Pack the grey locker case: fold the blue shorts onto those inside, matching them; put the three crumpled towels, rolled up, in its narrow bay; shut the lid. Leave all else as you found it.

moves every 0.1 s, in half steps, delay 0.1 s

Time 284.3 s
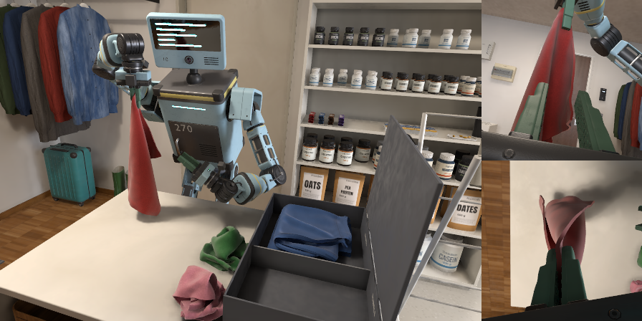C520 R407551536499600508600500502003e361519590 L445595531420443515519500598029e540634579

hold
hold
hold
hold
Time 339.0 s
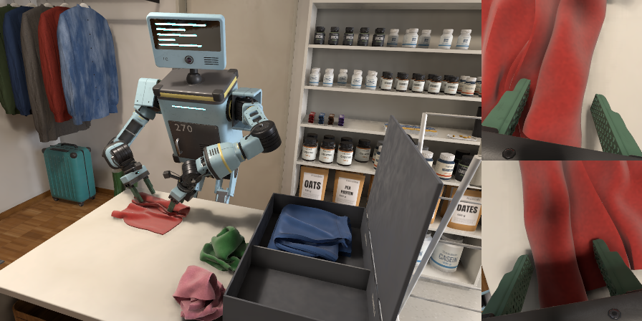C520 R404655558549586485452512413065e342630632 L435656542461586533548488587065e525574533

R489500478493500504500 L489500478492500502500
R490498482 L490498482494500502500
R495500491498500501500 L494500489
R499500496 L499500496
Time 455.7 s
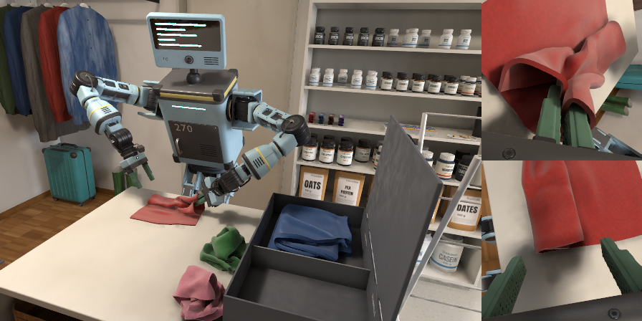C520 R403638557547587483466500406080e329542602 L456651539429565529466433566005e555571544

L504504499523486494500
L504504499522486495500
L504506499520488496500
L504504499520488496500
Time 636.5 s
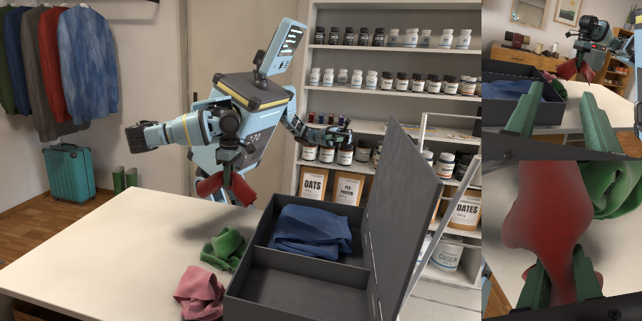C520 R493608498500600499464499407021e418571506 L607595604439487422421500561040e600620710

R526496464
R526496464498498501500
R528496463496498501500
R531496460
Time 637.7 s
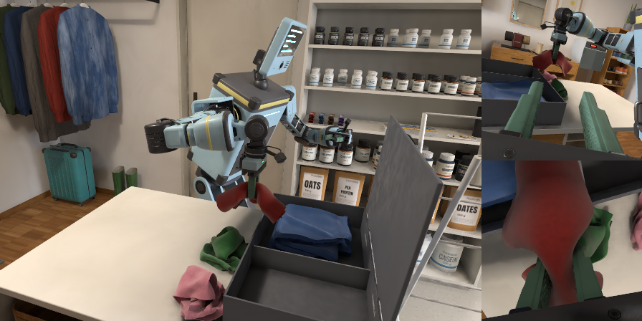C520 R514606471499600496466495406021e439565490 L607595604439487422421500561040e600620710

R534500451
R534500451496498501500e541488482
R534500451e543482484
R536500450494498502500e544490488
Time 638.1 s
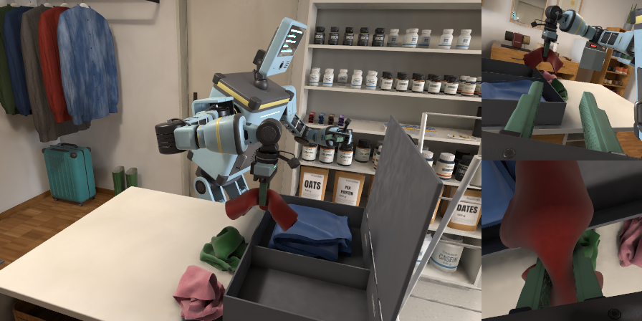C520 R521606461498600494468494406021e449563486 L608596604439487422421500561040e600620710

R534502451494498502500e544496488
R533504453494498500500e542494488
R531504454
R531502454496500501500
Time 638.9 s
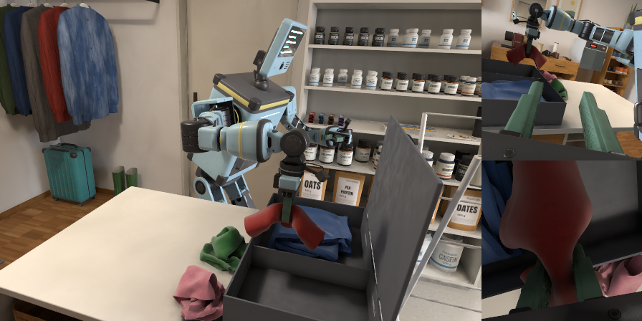C520 R536607440496599489469488406021e469561481 L608596604439487422421500561040e600620710

R527506460496500501500
R527506460
R525508462494498502500
R524508465
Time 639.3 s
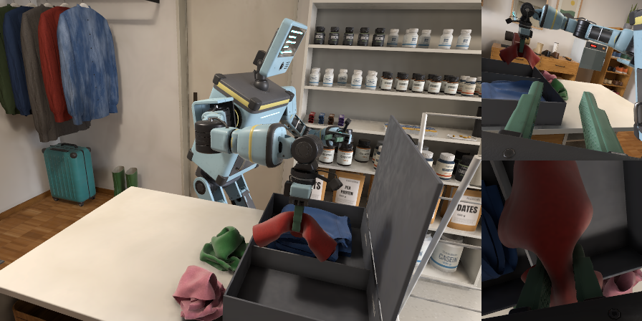C520 R542609431495599487469486406021e479561481 L608596604439487422421500561040e600620710

R524508465
R522506465496500499500
R512504479
R504500494
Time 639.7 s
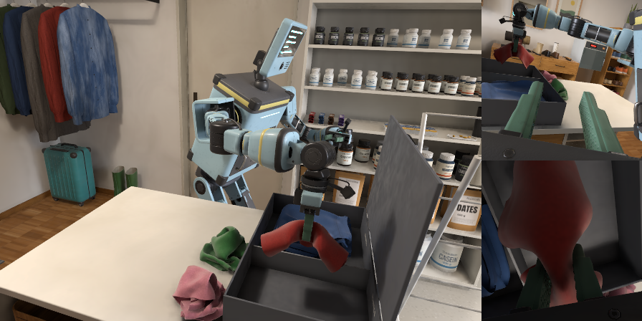C520 R547610423495599485469484406021e490561481 L608596604439487422421500561040e600620710

hold
hold
hold
R499500498499500503500
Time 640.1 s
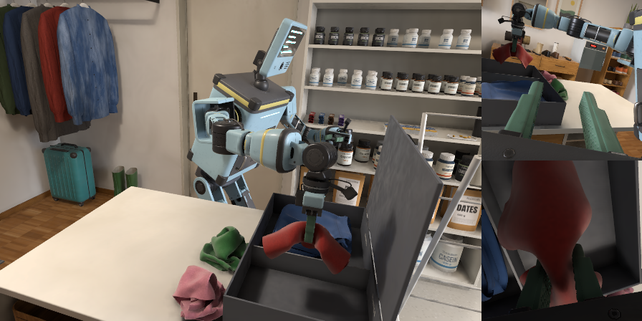C520 R548610423495599484469483406021e491561482 L607595604439487422421500561040e600620710

hold
R500500500
hold
hold
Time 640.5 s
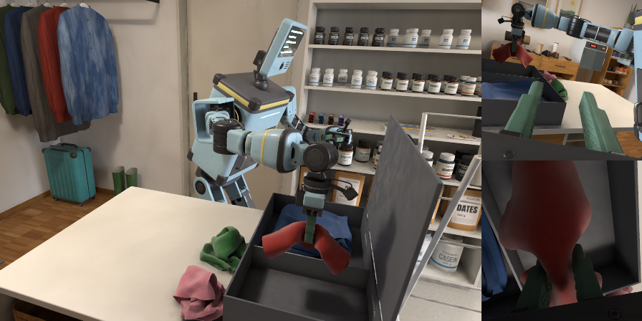C520 R548610423494598484469483406021e491561482 L608596604439487422421500561040e600620710

hold
hold
hold
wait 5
R501528496
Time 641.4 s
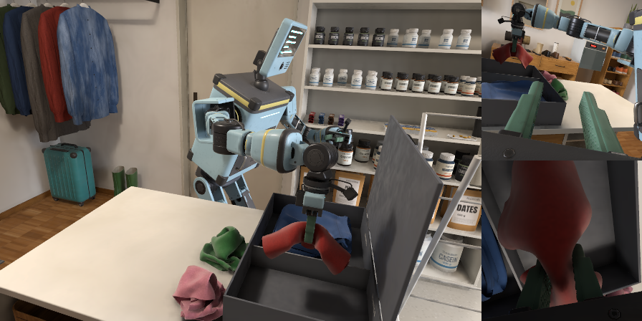C520 R548610423494598484469483406021e491561482 L608596604439487422421500561040e600620710

R499558492
R499570490
R497566490498500501500
R498564492
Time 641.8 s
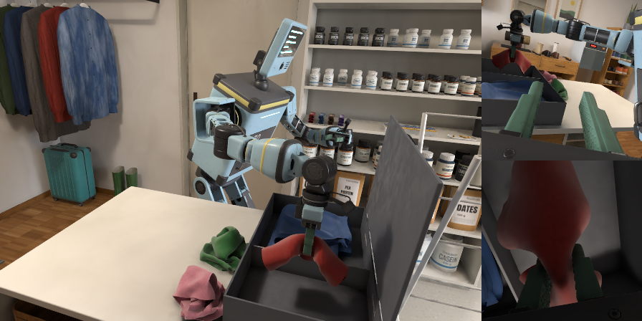C520 R548621421494598484469483406021e492566482 L608596604439487422421500561040e600620710

R498560492
R499554496
R501546502
R502536508
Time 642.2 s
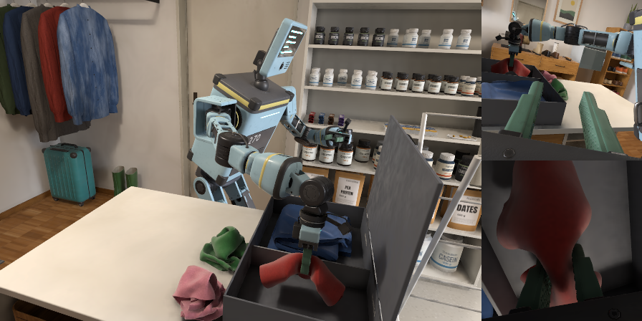C520 R547634420494598483469482407021e494572482 L608596604439487422421500561040e600620710

R504530513
R505526515500500500500
R505526515502500499500
R506524517504500499500
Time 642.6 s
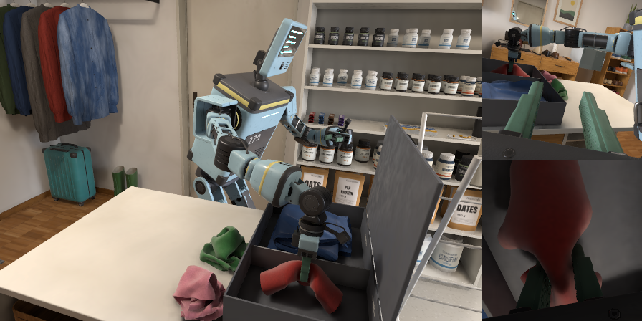C520 R548641422494598483469482407021e494575482 L608595604439487422421500561040e600620710

R508524516506498498500
R506524517
R506522517504500499500
R505520515504500499500
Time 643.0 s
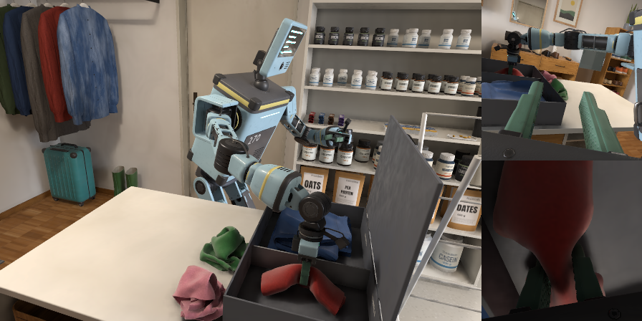C520 R549647426495599487469486406021e493577482 L608596604439487422421500561040e600620710

R507520515506500498500
R505522515508500498500
R504520513508500498500
R504518511506500498500
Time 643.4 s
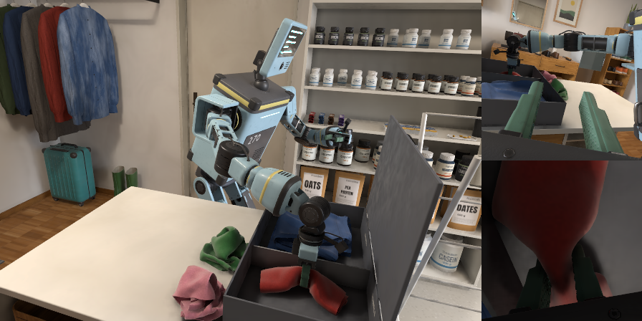C520 R550652429496600491469490406021e494579483 L608596604439487422421500561040e600620710

R502516508506500498500
R502514506506498498500
R502512506506498498500
hold
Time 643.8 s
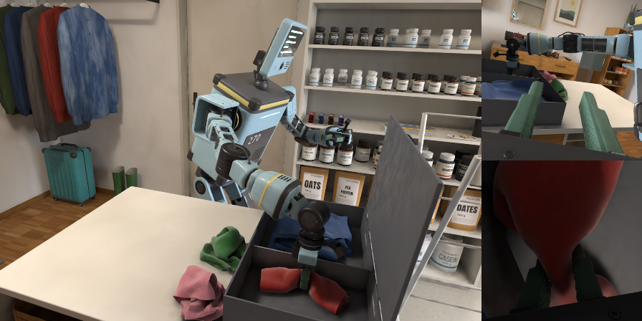C520 R551655431498600495469495405021e495581483 L608595604439487422421500561040e600620710

R498506501
hold
hold
R496504499500502500510
R496504499502502499523
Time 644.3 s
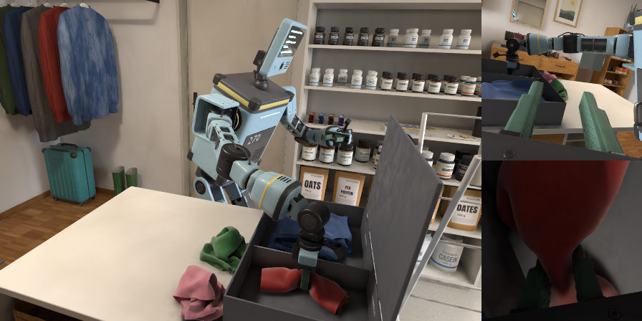C520 R551655432499600496469496405024e495582483 L608596604439487422421500561040e600620710

R496502495
R498494492501500502508
R498486492
R498476494
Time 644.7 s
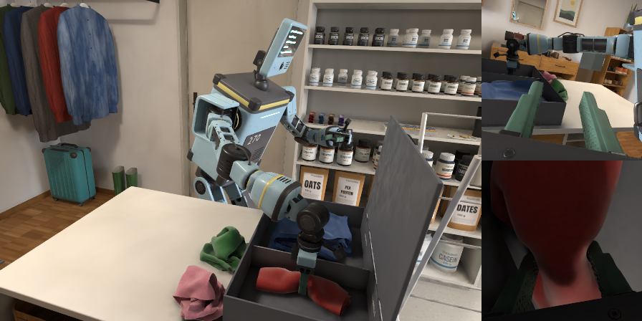C520 R551655431498600497468497405053e496582483 L608596604439487422421500561040e600620710

R499462496
R499450498
R500444500e489466497
R500442500499500498503
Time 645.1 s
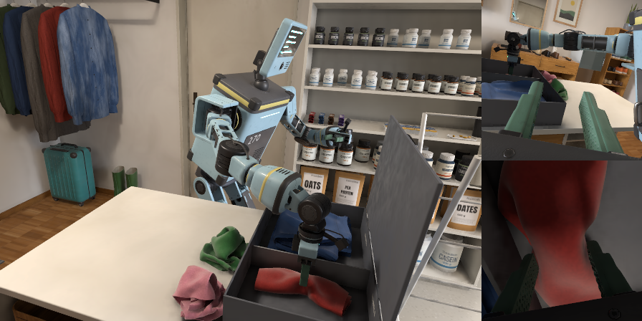C520 R550646430498600497468496405053e494578483 L608595604439487422421500561040e600620710

R501448502499500496500
R496458501499500496500
R496456501498500494500
R495454504498498492500
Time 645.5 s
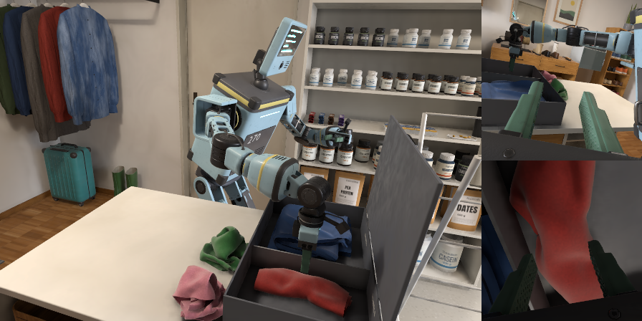C520 R550635430501600496468496405056e490572482 L608596604439487422421500561040e600620710

R493452504496498489500
R491450505497500484503
R488450508496500482500
R487452511494500483500
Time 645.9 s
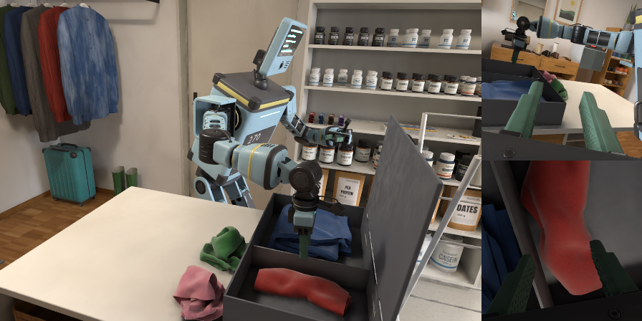C520 R548624431511599493469497405059e481568481 L608595604439487422421500561040e600620710

R485454511494500483500
R483458514494500483500
R483462514495498485500
R483468514496498487500
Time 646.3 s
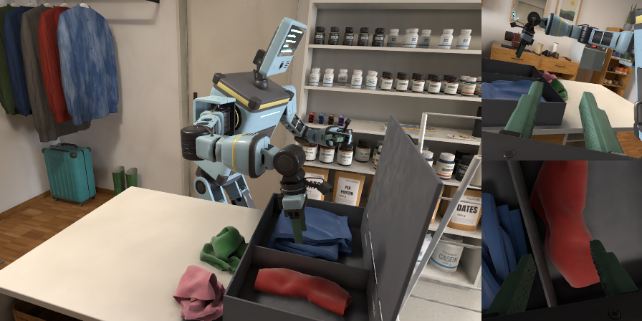C520 R545614434523597488468496405059e467566481 L608596604439487422421500561040e600620710

R490482508
R497494503501500497500
hold
hold
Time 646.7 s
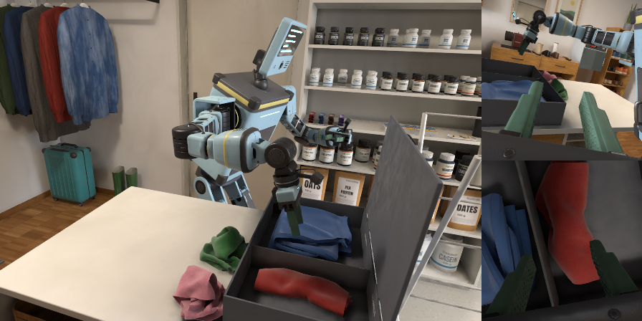C520 R543611435528595487469497405059e461566482 L608596604439487422421500561040e600620710

R492496502498500492500
R485492505494500483500
R481490506493500479500
R481490506493498479500
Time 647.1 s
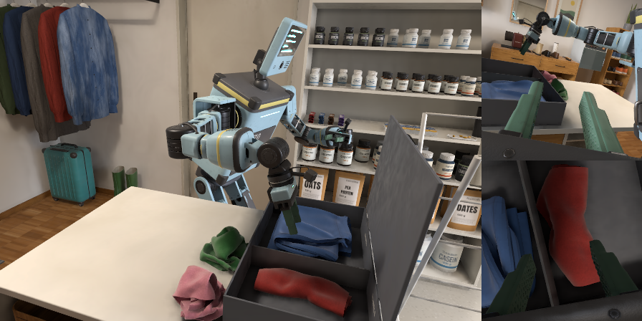C520 R541610436535592485468497405059e456566483 L608596604439487422421500561040e600620710

R481490506493498477500
R480488509492498475500
R476486510492498475500
R475486508492500475500
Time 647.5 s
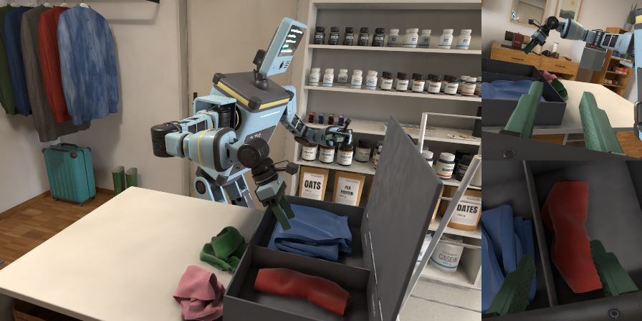C520 R537607438551583480469496405059e443567488 L608596604439487422421500561040e600620710

R475486508491500473500
R476486510493498473500
R476488510491498473500
R477488507492498475500
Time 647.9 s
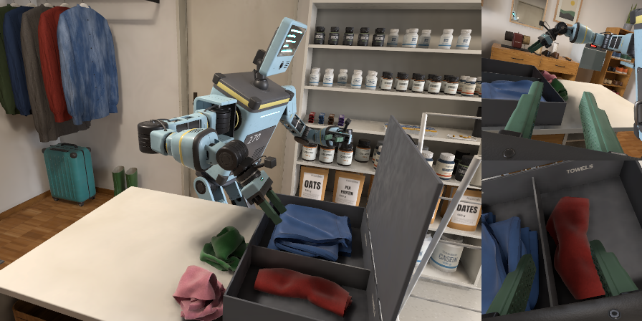C520 R531604439567570475468497405059e430567495 L608596604439487422421500561040e600620710

R477486507493498477500
R480488509493498479500e462506531
R482488508493500479500e471510526
R483488506496500480500
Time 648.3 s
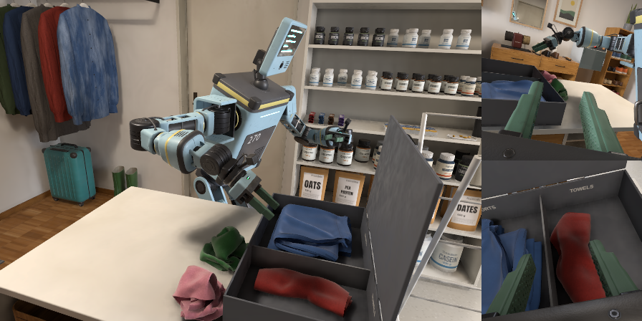C520 R526602441578556472468496405059e422567502 L608596604439487422421500561040e600620710

R489494504498500488500
hold
hold
hold
R508502493496494508504
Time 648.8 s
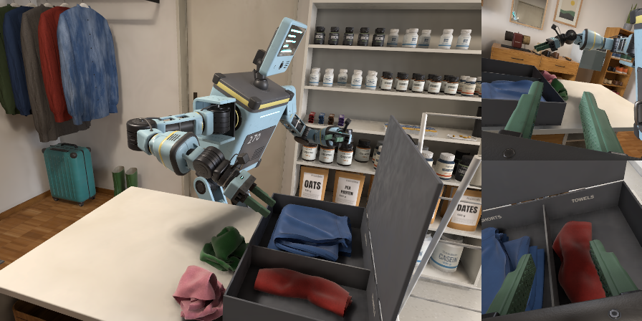C520 R524600442582550471468497405059e418568506 L608596604439487422421500561040e600620710

R517504488492488515507
R522506484491486518500
R522506484491486518500
R520504485491486518500
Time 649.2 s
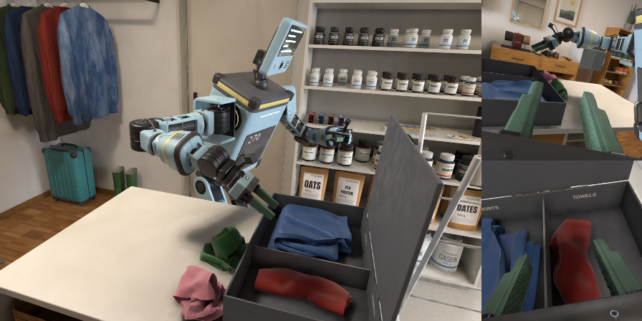C520 R527601439579556474475490404066e422568502 L608596604439487422421500561040e600620710

R520506483491486518505
R520508483489486518500
R520508483489486518503
R518508484490486520500
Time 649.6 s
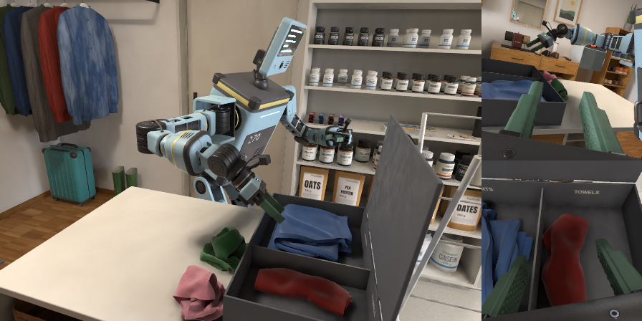C520 R532603436573564478488480403071e430567496 L608596604439487422421500561040e600620710

R518510484490486520503
R517510482490486520500
R517512482490484520504
R517514482488484521500
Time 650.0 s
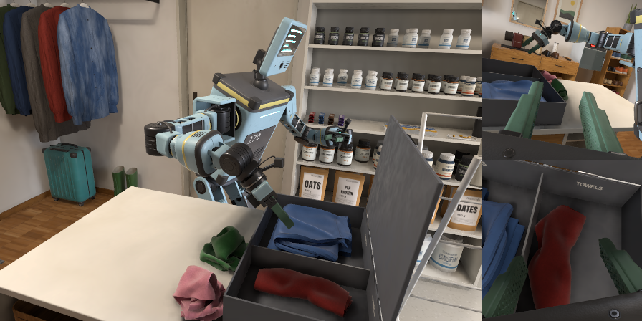C520 R536605432565573481503472404077e438567491 L608596604439487422421500561040e600620710

R517514482489484523503
R517514480489484523500
R517516480489482523504
R515518480489482523500
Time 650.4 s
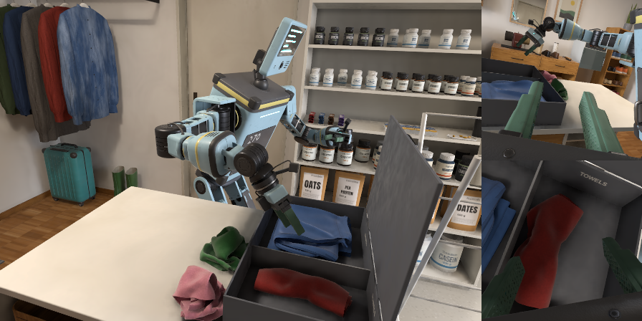C520 R540608428555582482520466408084e448567486 L608595604439487422421500561040e600620710

R513518481487482523503
R511520482487482523500
R510522480487482523504
R510522480487482525500
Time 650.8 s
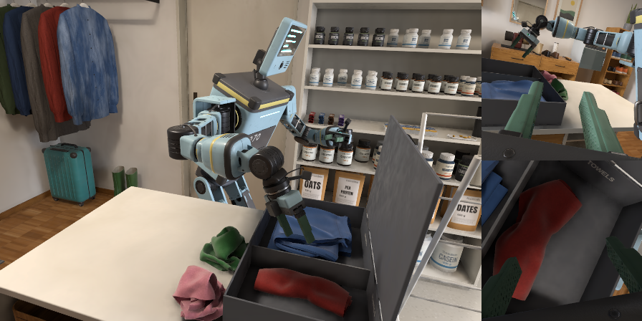C520 R543612424543588481539463416091e458567483 L608596604439487422421500561040e600620710

R508522480487482525504e547492491
R508522480487482523500
R506522481487482523503
R505524482487482525500
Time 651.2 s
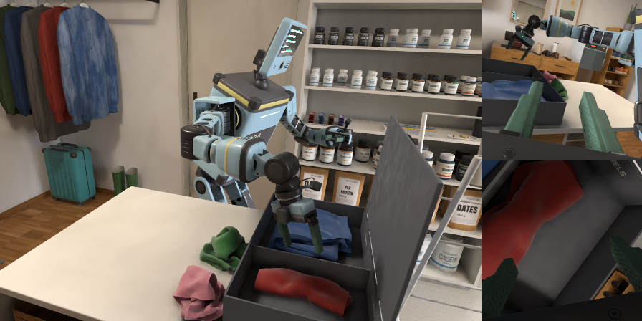C520 R545617420529593477557464426099e468566481 L608596604439487422421500561040e600620710

R505524482487484523504
R503524482489484523500
R501526483489482523503
R501526483489482523500
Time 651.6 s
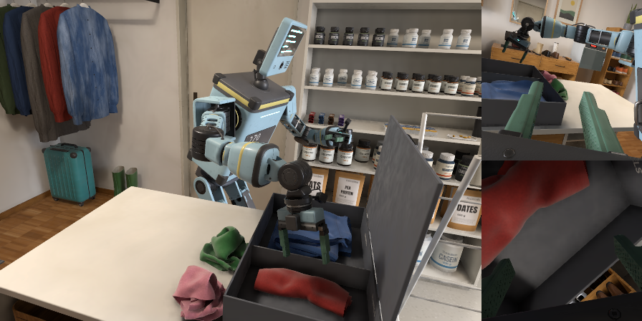C520 R545622416515595471572470438106e476566480 L608595604439487422421500561040e600620710

R499526484489482523500
R499526485490484522500
R499528485492484521500
R498536486496484520500
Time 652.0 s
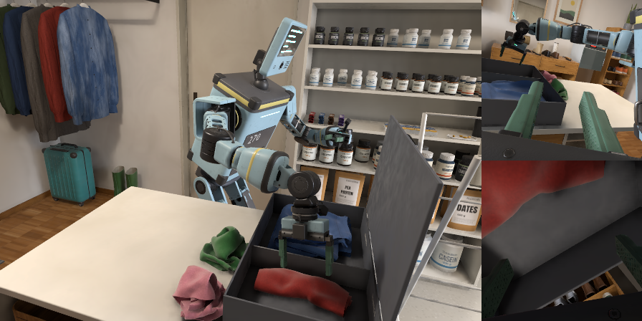C520 R545628412503594465584478451109e484568481 L608595604439487422421500561040e600620710

R495544485497486518500
R495550485497486518500
R494552489498486520500
R498550492499486517500
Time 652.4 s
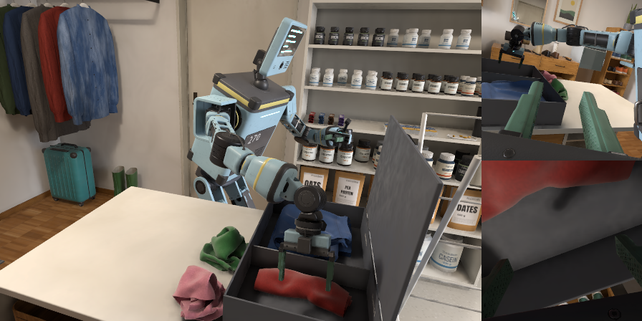C520 R545637409494592462592490462109e492572482 L608596604439487422421500561040e600620710

R498546494499488515500
R497546497499494509500
R497544499
R499542498500500500500
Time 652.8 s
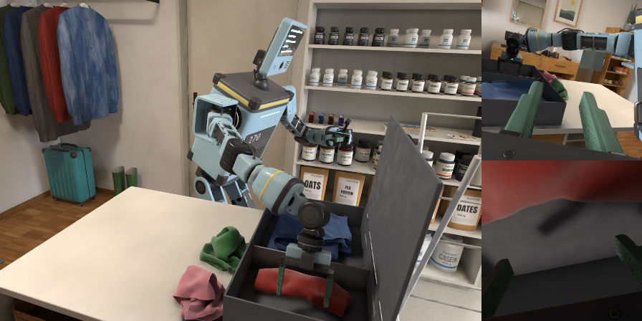C520 R544648408487591461595500469109e499578484 L608596604439487422421500561040e600620710

R502540499
R501526502
R500508500
hold
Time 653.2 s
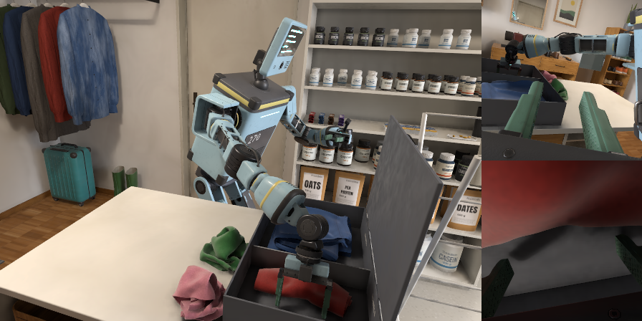C520 R544656408487591461595500469109e503583486 L608596604439487422421500561040e600620710

hold
R503500510504500499500
R506500517510500497500
R506500519511500496500
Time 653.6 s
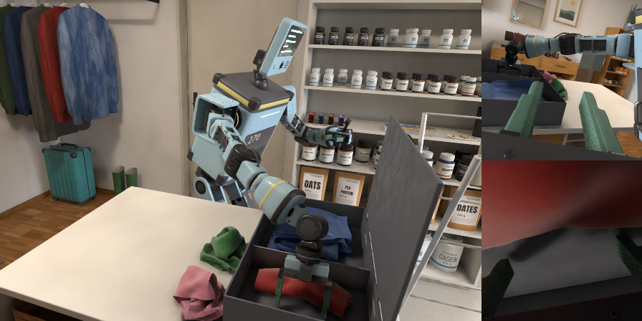C520 R544656409488592462595500469109e502583486 L608596604439487422421500561040e600620710

R506502519510500497500
R507502521510502497500
R506500519510502497500
R506500519511500496500
